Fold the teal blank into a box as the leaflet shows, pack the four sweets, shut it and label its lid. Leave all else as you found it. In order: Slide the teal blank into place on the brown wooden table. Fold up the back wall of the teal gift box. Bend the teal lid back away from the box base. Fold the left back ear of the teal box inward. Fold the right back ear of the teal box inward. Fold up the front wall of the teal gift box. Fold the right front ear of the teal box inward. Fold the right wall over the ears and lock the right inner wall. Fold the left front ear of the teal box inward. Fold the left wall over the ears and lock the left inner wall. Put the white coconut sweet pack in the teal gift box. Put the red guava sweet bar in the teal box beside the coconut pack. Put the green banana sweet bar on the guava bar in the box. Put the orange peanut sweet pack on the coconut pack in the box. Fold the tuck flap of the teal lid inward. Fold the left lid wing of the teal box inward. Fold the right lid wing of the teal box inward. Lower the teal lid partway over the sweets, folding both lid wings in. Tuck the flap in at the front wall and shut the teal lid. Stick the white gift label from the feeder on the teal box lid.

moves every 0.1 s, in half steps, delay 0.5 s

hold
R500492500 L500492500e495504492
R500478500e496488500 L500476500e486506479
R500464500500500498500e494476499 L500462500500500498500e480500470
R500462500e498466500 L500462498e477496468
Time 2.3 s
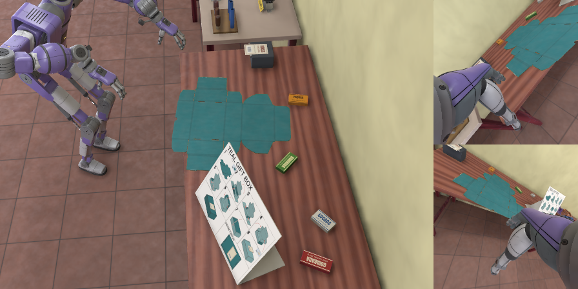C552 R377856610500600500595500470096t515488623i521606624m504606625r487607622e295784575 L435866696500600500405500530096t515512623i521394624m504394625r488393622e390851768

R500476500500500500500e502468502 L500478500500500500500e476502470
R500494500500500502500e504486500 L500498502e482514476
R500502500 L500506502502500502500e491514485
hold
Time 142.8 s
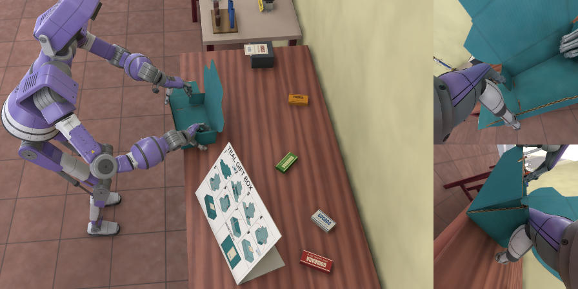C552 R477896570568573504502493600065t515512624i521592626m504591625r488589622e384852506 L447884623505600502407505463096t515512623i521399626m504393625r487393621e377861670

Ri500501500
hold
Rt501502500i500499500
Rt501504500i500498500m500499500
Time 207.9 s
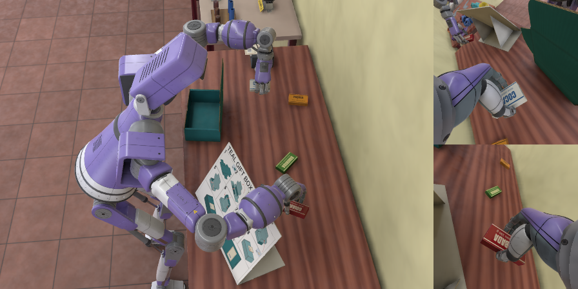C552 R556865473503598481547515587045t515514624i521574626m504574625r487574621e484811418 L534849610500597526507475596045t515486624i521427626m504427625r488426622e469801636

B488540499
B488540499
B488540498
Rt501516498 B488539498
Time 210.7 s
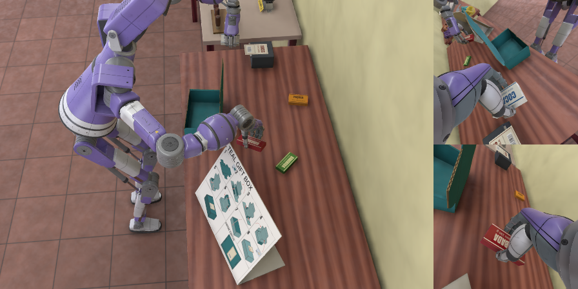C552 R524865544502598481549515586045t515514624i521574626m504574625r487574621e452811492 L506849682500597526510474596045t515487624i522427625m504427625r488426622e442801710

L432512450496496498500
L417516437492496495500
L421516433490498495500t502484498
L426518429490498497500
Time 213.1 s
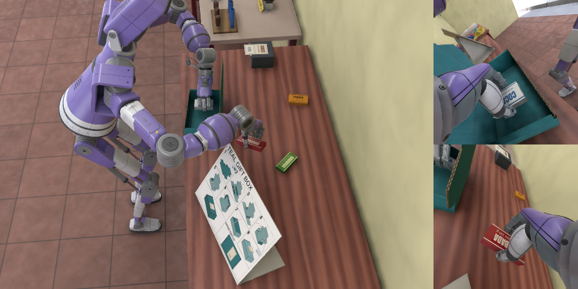C552 R524865544502598481549515586045t515514624i521574626m504574625r487574621e452811492 L475889615500600499505501600045t516487624i522427625m504427625r488426622e444822703

hold
hold
Ri501491498m499496500r501498500
L502498500
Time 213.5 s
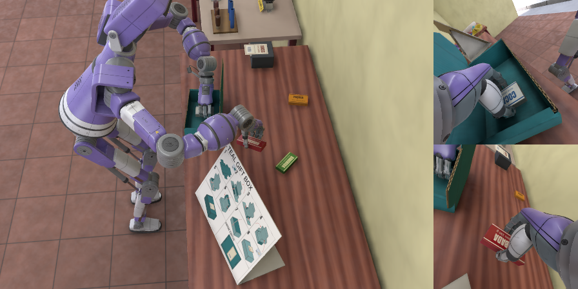C552 R524865544502598481549515586045t515514624i521574626m504574625r487574621e452811492 L475897615500600499505501600045t516487624i522427625m504427625r488426622e445828701

hold
L500498500
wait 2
R463474491512494497500 L500500502t499488499i499506499m500504499r500501500
R425450482525488494500 Lt500496500i500502500m500501500
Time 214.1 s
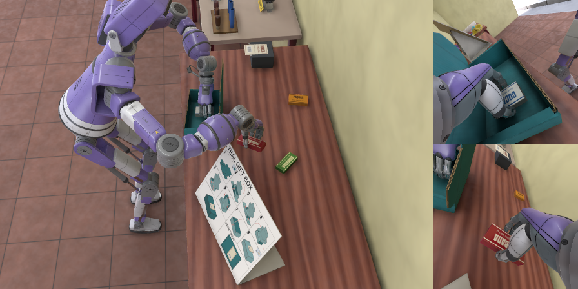C552 R524865544502598481549515586045t515514624i522574625m503574626r488574622e452811492 L475897615500600499505501600045t516487624i522427625m504427625r488426622e445828701

R406440478529482494500 Lt500501500i500499500m500499500r500499500
R403444486526478496500 L498496500i500499500r500498500
R402452498524472500500 L500476502t500501500i500498500m500498500r500497500
R401458506520468504500 L500452504t500502500i500498500m500498500r500497500
R400466514516464505500 L498428504t500505500i500493500m500493500r500493500
R406474524511464507500 L496414504t500506500i500489500m500489500r500489500
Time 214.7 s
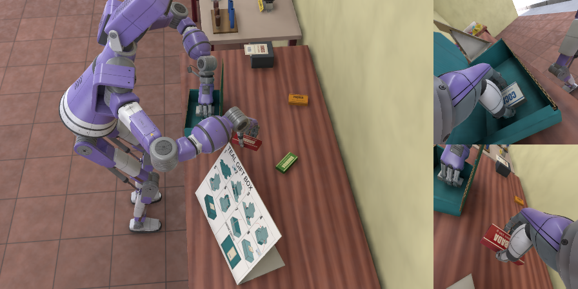C552 R514858542506600492545504589045t515514624i522574625m503574626r488574622e439809482 L475897615500600499505501600046t516488624i521427626m504426625r488426622e444828701

R410484539507464509500 L494406505t500503500i500491500e499452516
R415496551501464508500 L493410509e494452520
R424510566497466506500 L487432529496494500500t499499500e469462535
R437522577496474506500 L479460552494488497500
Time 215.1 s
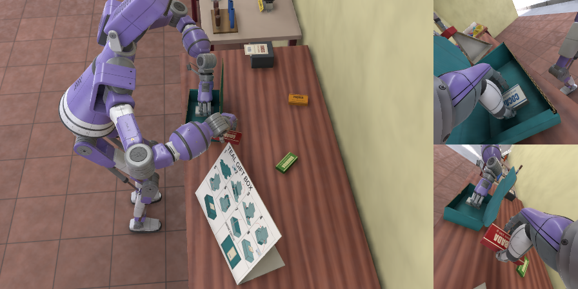C552 R494848543506599509525490596045t515514624i522574625m503574626r488574622e424804476 L475890616500600499505501600051t516490624i521424626m504424625r488423622e444824703

R457532585494484503500e556518521 L484480573494486496500
R472544592492490499500 L493490584497486494500
R488550591492498497500 L501500586499488494500
R500554590494508497500t501516498i499492498m501496498r499497499 L504508589498490496500
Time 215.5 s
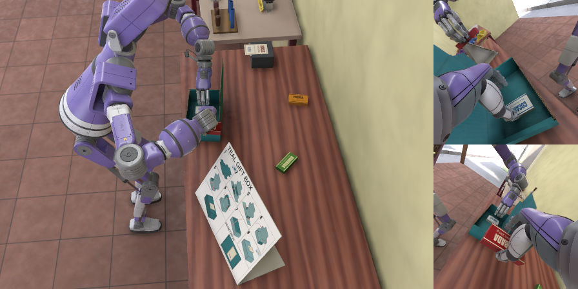C552 R477846550500599514503486599045t515514624i522574625m503574626r488574622e422803475 L474873617501600499505501600065t516494624i521414626m504414625r488413622e443816706

R512558589494514497500 L504516591498492496500
R521560586494518496500 L501522582500494498500
R524558570494518496500 L500516550
R523558554496516496500 L500506518
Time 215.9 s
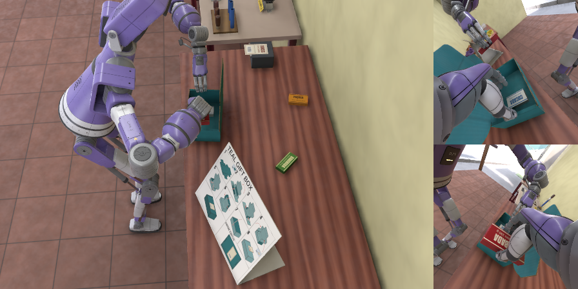C552 R467854570496600507489492599045t515514624i522574625m503574626r488574622e437810482 L471867633505600495495505600064t515493624i521414626m504414625r488413622e424811719

R519570532498512498500
R513586517e504538520 L500500498
R509598509e497540516
R508598505e493542515
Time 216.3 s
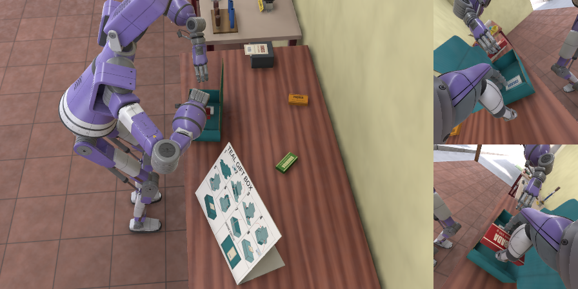C552 R470867588499600503499497600045t516514625i521574625m504574625r487573621e452819494 L471870651508600494490506599064t515493624i521414626m504414625r488413622e412809723

R504576500e493534511
R502548498e494520505
R502520498e496508502
R500504500e498502500
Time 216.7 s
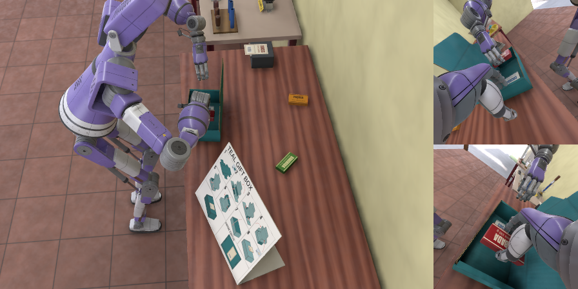C552 R473883595500600501506499600045t516514625i521574625m504574625r487573621e454827500 L472870651508600495490506599064t515493624i521414626m504414625r488413622e412809723

Re500500498
hold
Rt499512498i500494499m500497499r501499500
Rt500504500i500498500m500499500r500499500
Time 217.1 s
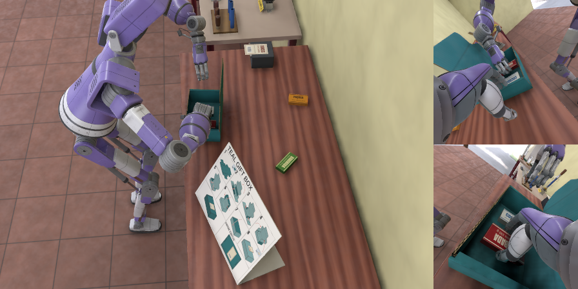C552 R474897595500600501506499600045t516514625i521574625m504574625r487573621e453832501 L472870651508600495490506599064t515493624i521414626m504414625r488413622e412809723

R500500500t500499500i500501500m500501500r500501500
Rt500499500i500501500m500501500
Rt500499500i500502500m500502500r500502500
Rt500498500i500502500m500503500r500503500
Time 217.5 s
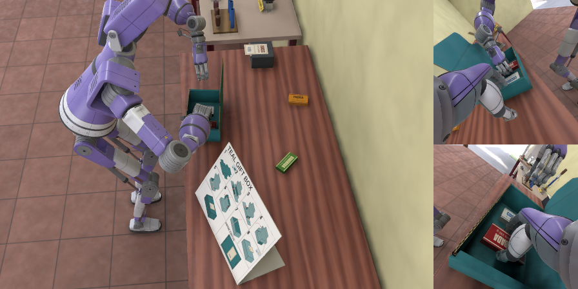C552 R474897595500600501506499600045t516514624i521574625m504574625r487573621e453833501 L472871651508600495490506599064t515493624i521414626m504414625r488413622e412809723

Rt500495500i500507500m500507500r500508500
Rt500491500i500511500m500512500r500513500
Rt499494500i500510500
Rt499498500
hold
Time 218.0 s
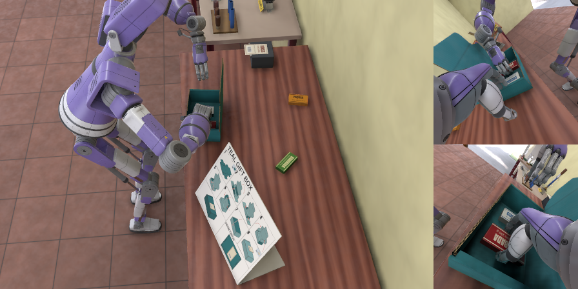C552 R474897595500600501506499600050t516511625i521576625m503576625r487575621e453833501 L472870651508600495490506599064t515493624i521414626m504414625r488413622e412809723

hold
R500496500m501500500
R500478498
R498452498
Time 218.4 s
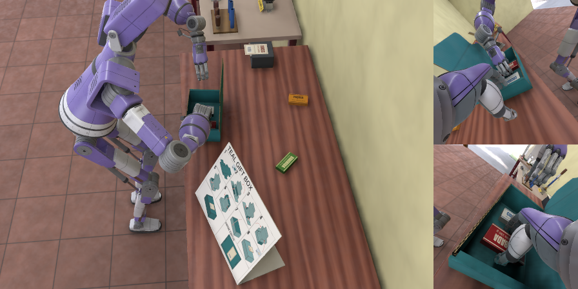C552 R474897595500600501506499600068t516504625i521587625m503587625r487588622e453833501 L472871651508600495490506599064t515493624i521414626m504414625r488413622e412809723

R496428496
R494412496
R495404494
R495408492502500502500e504452482
R497410470505498506500
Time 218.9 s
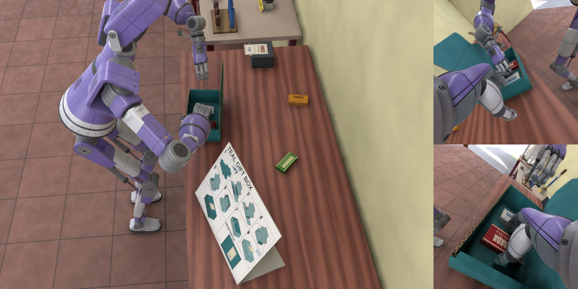C552 R474894595500600501506499600068t515505625i521588625m504588625r487588621e453831500 L472871651508600495490506599064t515493624i521414626m504414625r488413622e412809723

R499414446507496511500
R504422426509494513500
R509432420507492513500 L500500500500500498500
R513444415505494510500
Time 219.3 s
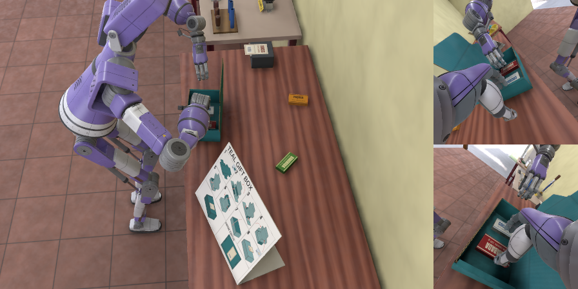C552 R473875594500600502506498600068t515505625i521588625m504588625r487588621e454822497 L472870651508600495490506599064t515493624i521414626m504414625r488413622e412809723

R516452409503494506500
R517460399502494502500
R515470397500494500500
R509478396496496496500
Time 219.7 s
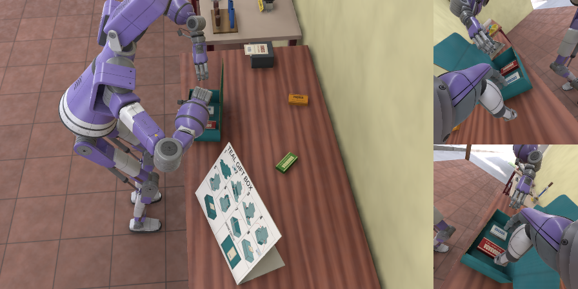C552 R472858582493600507503493600068t515505625i521588625m504588625r487588621e445812487 L472871651508600495490506599064t515493624i521414626m504414625r488413622e412809723

R501484398495498490500
R489486397493498483500
R480488406492500481500
R483492440493500487500
